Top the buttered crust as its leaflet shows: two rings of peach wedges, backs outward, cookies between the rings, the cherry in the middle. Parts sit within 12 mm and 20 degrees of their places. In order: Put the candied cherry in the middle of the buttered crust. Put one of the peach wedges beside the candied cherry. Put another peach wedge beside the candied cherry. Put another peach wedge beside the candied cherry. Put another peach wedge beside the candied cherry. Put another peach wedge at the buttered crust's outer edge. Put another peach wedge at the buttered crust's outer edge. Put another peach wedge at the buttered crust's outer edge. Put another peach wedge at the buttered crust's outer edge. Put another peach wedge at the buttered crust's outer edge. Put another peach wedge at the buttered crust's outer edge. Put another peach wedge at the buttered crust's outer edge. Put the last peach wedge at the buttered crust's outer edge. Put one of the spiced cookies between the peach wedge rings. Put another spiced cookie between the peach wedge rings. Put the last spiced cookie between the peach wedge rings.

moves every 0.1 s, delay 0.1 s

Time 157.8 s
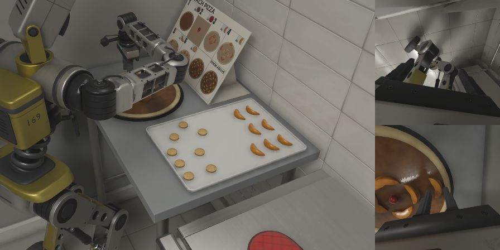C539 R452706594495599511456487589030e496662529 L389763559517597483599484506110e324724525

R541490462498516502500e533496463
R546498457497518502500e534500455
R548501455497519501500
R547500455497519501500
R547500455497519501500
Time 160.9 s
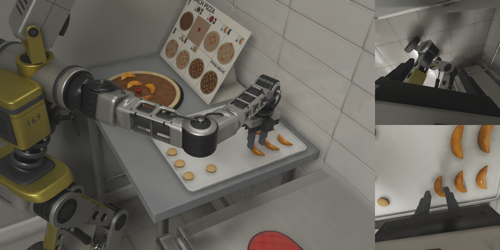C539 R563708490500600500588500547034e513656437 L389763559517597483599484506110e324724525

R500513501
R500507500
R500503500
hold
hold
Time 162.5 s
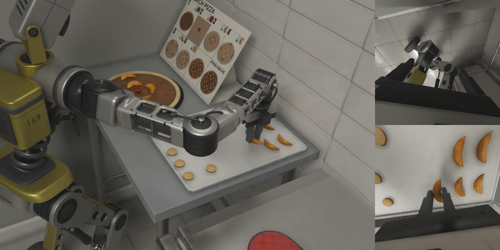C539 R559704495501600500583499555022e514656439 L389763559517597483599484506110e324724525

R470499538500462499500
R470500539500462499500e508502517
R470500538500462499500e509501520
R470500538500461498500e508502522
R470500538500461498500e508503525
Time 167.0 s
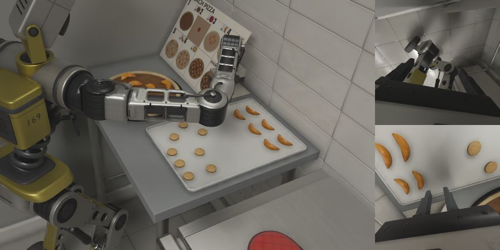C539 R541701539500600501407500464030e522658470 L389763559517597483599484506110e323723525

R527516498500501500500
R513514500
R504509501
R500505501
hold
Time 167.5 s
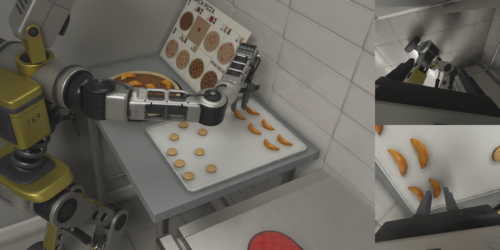C539 R554707537499600500406500465030e522660473 L389763559517597483599484506110e324723525

hold
hold
R501509501500501499511
R501517502
R501516501
R501510500
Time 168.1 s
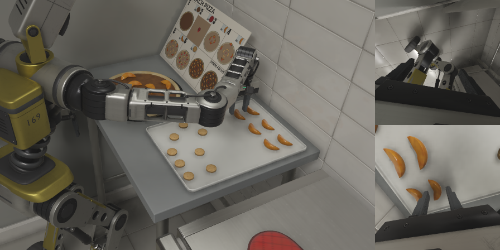C539 R554711538500600500406501466041e522661473 L389763559517597483599484506110e323723525

R500504500
hold
hold
hold
R500500500500500500478
hold
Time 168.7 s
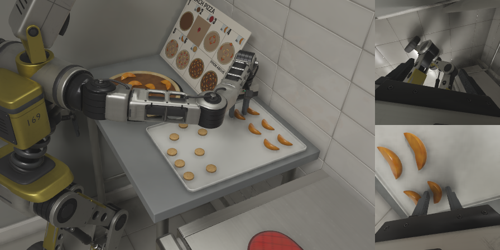C539 R554714538501600500406501466041e522662473 L389763559517597483599484506110e323723525

hold
hold
R500495500
R500486500
R492477501500494500500
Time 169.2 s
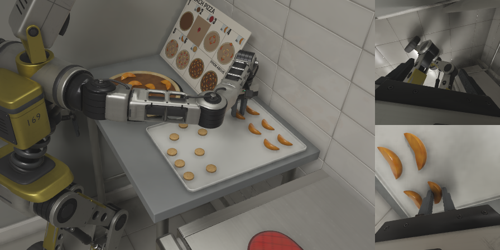C539 R554713538501600500406501466022e522662473 L389763559517597483599484506110e324723525

R476473501499485500500
R460478502498475500500e500492490
R449489503497467500500e500494492
R442497503496463500500e500497496
R440500503496462500500
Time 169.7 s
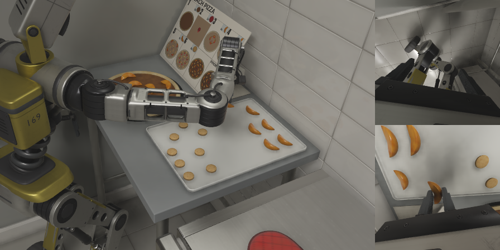C539 R539702539502600498423500436022e522658470 L389763559517597483599484506110e324723525

R439500503495462501500
R439501503495461502500
R439501503495461502500
R439501503495462502500
R441502503495463503500e498498530
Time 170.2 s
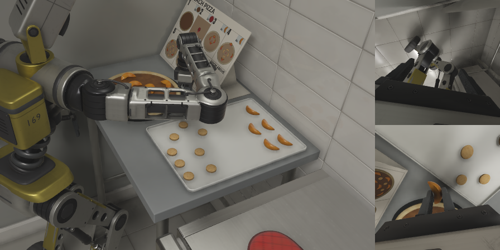C539 R510702540505600493477494403022e522659475 L389763559517597483599484506110e324724525

R444505503496464504500e496492532
R454511502497470503500e495496528
R468517502499480503500
R482519501499489502500
R493515500500495501500
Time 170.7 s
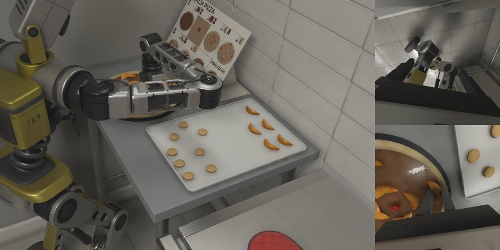C539 R481705541507599489539487409022e520658490 L389763559517597483599484506110e324724525

R498509500
R500504500
hold
hold
R500500500500500500510
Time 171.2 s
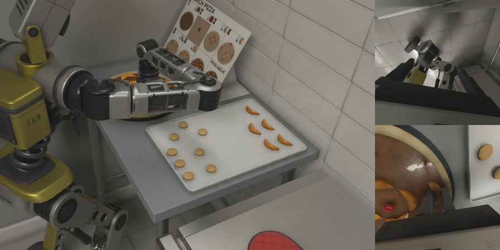C539 R478711541506599489546488412022e520660491 L389763559517597483599484506110e324724525

R500500500500500500508
hold
hold
R500498500
R500490500
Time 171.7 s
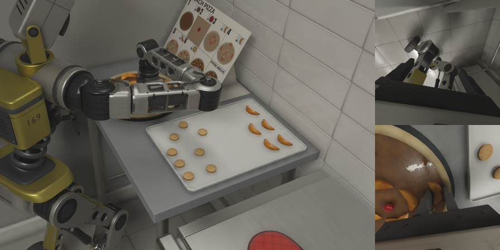C539 R478711541506599489546488412030e520660491 L389763559517597483599484506110e324724525

R503481499500502500500
R518476495501510499500
R536476490502519498500
R552485486503528498500
R562495482504534499500
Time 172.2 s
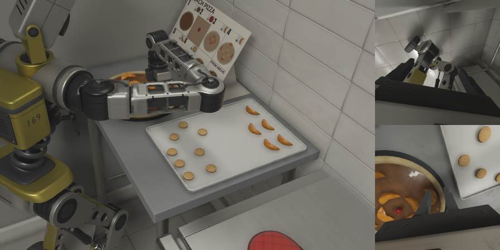C539 R486702539506599490532489406030e521656484 L389763559517597483599484506110e324724525

R567499481504536499500
R567500480504536499500e498498458
R567500481504536499500e496497466
R567500481504536499500e496499475
R567500481504536499500e497500484
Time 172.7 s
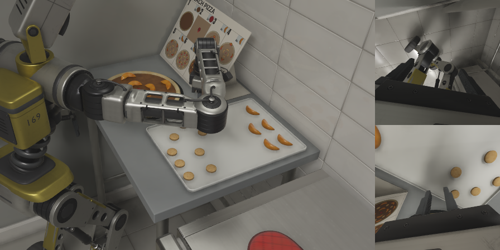C539 R525700528501600496460497408030e521656460 L389763559517597483599484506110e324723525

R567500482503536500500e498500492
R565502482502535500500e500500501
R560506484501532499500e502501508
R545512488501525499500e503502510
R529517493500516499500
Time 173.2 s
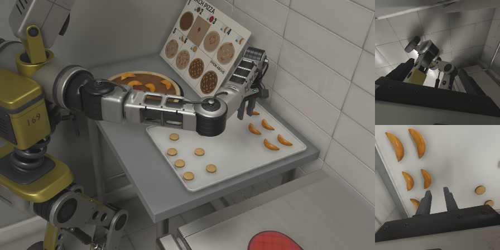C539 R559702518500600500413500450030e520656457 L389763559517597483599484506110e323723525

R514515498500507499500
R504510501500502499500
R500505501
hold
hold
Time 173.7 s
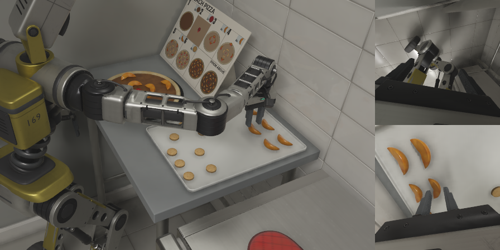C539 R565707517500600500408500460030e521657459 L389763559517597483599484506110e323723525

hold
R501509501500500500510
R502517502
R501516501
R500510500
hold
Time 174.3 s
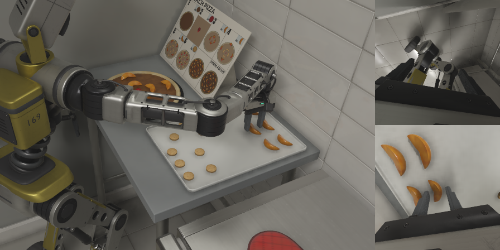C539 R565712517500600500408500460040e521659460 L389763559517597483599484506110e324723525

R500502500
hold
hold
R500499500500500500478
hold
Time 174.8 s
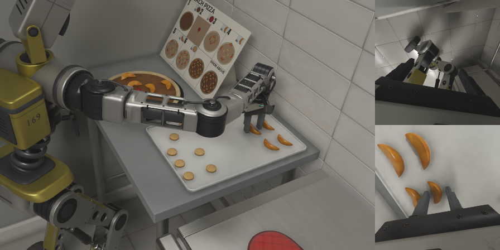C539 R565714517500600500408500460040e521659460 L389763559517597483599484506110e324723525

hold
hold
R500499500
R500491500
R498481501
R483474505
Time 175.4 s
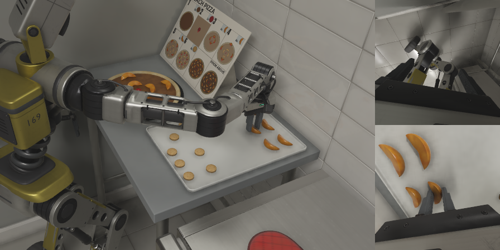C539 R565712517500600500408500460022e521659460 L389763559517597483599484506110e324723525

R466474510500500501500
R450483515
R439494518499499502500
R434499519499499503500e500498499
R433500519499499503500e502498506
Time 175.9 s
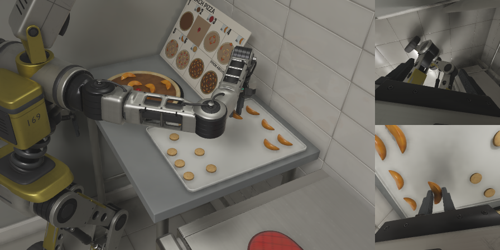C539 R545702523500600500409500459022e520657456 L389763559517597483599484506110e324723525

R433501520499499503500e503499513
R433501520498499503500e504501520
R432501520498499504500e505500525
R432501520499499504500
R433500520499499503500
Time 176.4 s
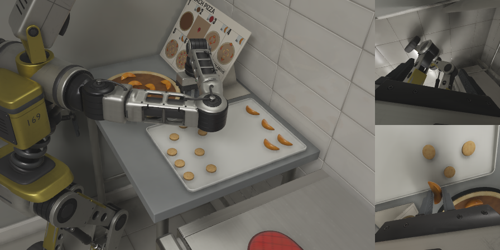C539 R513702532496600497409496458022e521656464 L389763559517597483599484506110e324723525

R433500520499499503500
R433500520499499503500
R432501520499499503500
R432501520499499503500e486497559
R434501520
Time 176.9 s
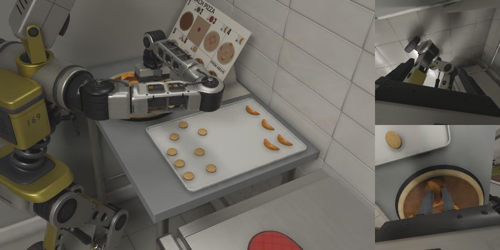C539 R473702544492600495411490456022e520658490 L389763559517597483599484506110e324724525

R437502519500499502500
R442506517
R456514513
R473520509
R488518504
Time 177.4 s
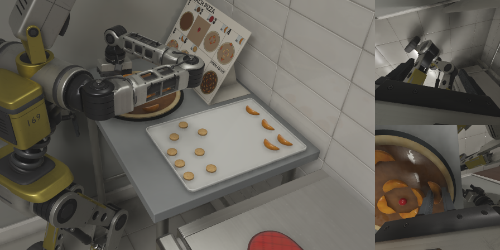C539 R441705553490599494411488455022e507658518 L389763559517597483599484506110e324724525

R497512501
R500507500
hold
hold
hold
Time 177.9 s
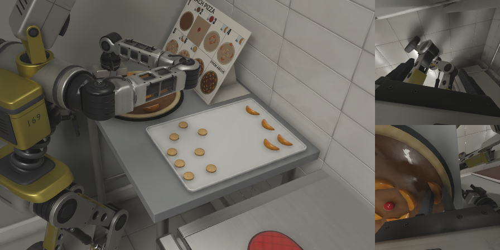C539 R438711554489599494412488455022e505661520 L389763559517597483599484506110e324724525

R500500500500500500510
R500500500500500500508
hold
hold
R500494500
R500485500
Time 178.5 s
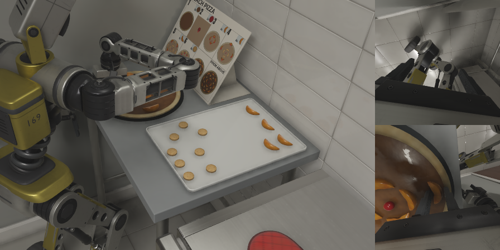C539 R438711554489599494412488455032e505661520 L389763559517597483599484506110e324724525

R509478496500499500500
R525475489
R543480483501499500500
R555490477501498499500
R561498473500497499500e527498438
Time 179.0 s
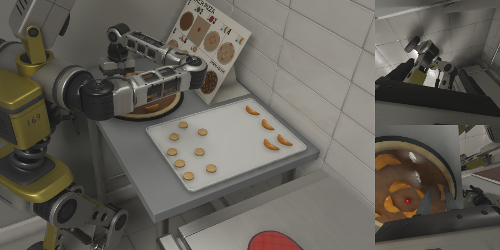C539 R445701551489599495412488454030e512657510 L389763559517597483599484506110e324724525

R563500472500497498500e520498434
R564500473501498498500e514500433
R564501473501498498500e507501436
R564501473500498498500e501500441
R564500473500498497500
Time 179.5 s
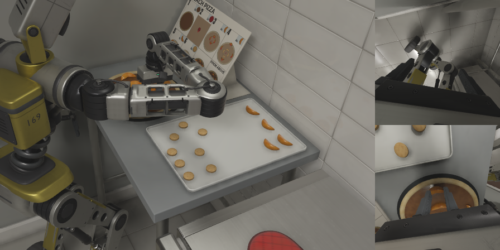C539 R482700535492600497414491450030e522656475 L389763559517597483599484506110e324723525

R564500473501498497500
R564501473501497497500
R564501473501497497500
R564500474501498497500
R564500474501498497500
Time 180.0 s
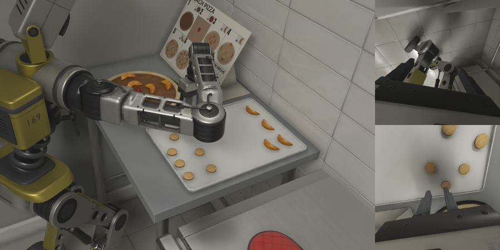C539 R513700522495600498416495446030e518656450 L389763559517597483599484506110e323723525

R564500473501498498500
R565500473501498498500
R565500474500498498500
R563502475500498498500
R561504476500498498500
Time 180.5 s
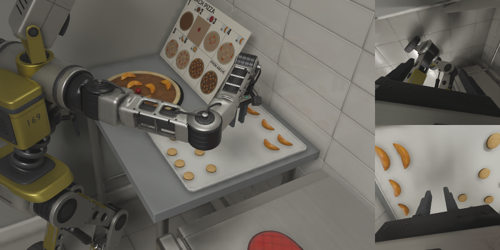C539 R552700506498600500418499443030e516656445 L389763559517597483599484506110e323723525

R551509480500498498500e506499516 Le501500500
R536516486
R521516493
R509513498
R502508501
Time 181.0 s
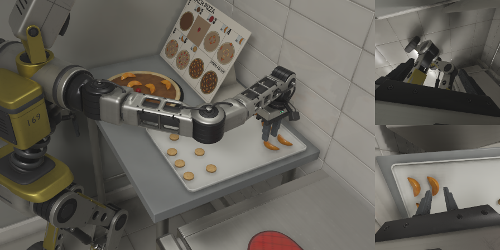C539 R574705496500600500420500441030e519657451 L389763559517597483599484506110e324723525

hold
hold
hold
R501509501500499500511
R502516502
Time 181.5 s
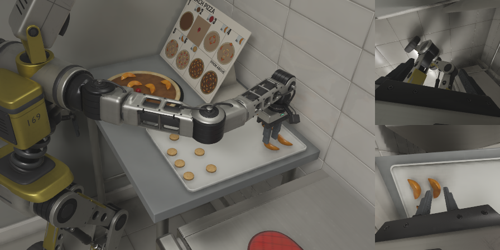C539 R575707496500600500420500441030e519657451 L389763559517597483599484506110e324723525

R501516501
R501510501
R500505500
hold
hold
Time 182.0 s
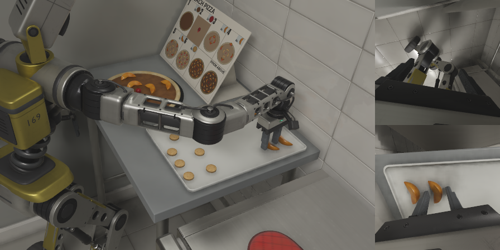C539 R576714497500600500420500440041e519658452 L389763559517597483599484506110e324723525

hold
R500500500500500500478
hold
hold
hold
R500495500
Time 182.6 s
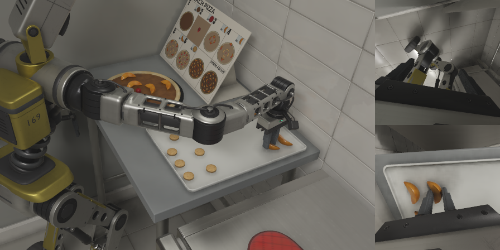C539 R576714497500600500420500440023e519658452 L389763559517597483599484506110e324723525

R500486500
R492477505500502500500
R478473513500505501500
R462478522500507501500
R450489529500509501500
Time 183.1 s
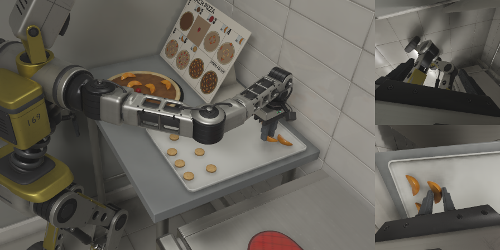C539 R571705499500600500418500443022e518657451 L389763559517597483599484506110e324723525

R443497533500511502500
R440500534500512502500
R439500535501512502500
R440500535501512503500e504498512 Le501500500
R440501535501512504500
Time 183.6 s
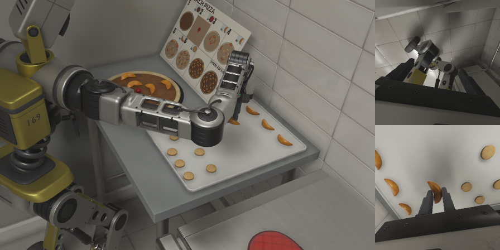C539 R545702515499600500409499458022e518657449 L389763559517597483599484506110e324723525

R440501535500512503500
R440501535500512503500
R440500535500511503500
R440500535500511503500e506500540
R440501534500512503500
